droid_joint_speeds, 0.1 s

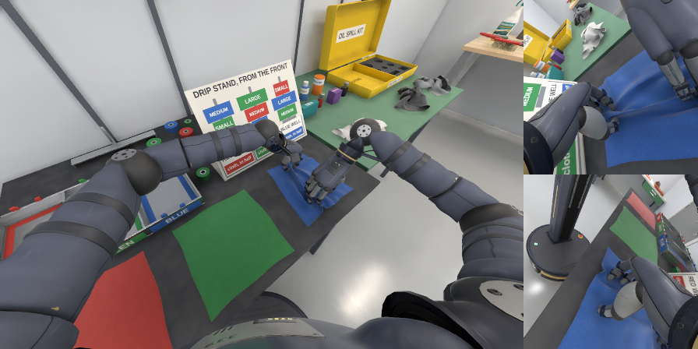R joints 43 56 -43 101 104 -95 -81, 418 -254 15, 0 0 -100, -48 88 0, 58, tips 15 10 125, 21 75 125, 4 91 125, -13 83 122, -28 85 109. L joints 78 0 -90 70 72 -49 12, 558 -177 14, 1 -1 -100, -49 87 -1, 25, tips 16 -33 121, 21 -62 123, 3 -84 124, -12 -73 122, -27 -86 110. Torso joints 641. Base. Head -8 50. Camera 126 -12 508, 64 -9 -77, -14 -99 0

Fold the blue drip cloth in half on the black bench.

[0.02, 0.00, 0.01, -0.01, 0.02, -0.02, 0.00, 0.68, 0.004, 0.034, -0.005, 0.000, -0.034, -0.004, 0.000, -0.031, -0.001, 0.000, -0.032, 0.002, -0.002, -0.035, -0.001, 0.01, 0.00, 0.01, -0.01, 0.01, -0.02, -0.01, 0.87, 0.001, -0.015, 0.004, -0.005, 0.012, 0.002, 0.004, 0.012, 0.004, 0.000, 0.009, 0.000, 0.000, 0.000, 0.000, 0.000, 0.000, 0.000, 0.00, 0.00, 0.00]
